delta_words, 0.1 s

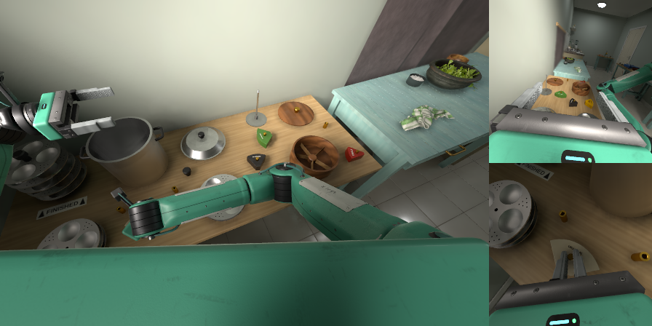R -339 592 184, -53 81 24, 41 0 91, 12. L -326 276 354, 91 7 40, 40 1 -92, 110. Camera 639, 0 82 57, 100 0 0

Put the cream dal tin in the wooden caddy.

R right 8 up 21 away 4 ccw 1 close 12 L right 0 tipaway 0
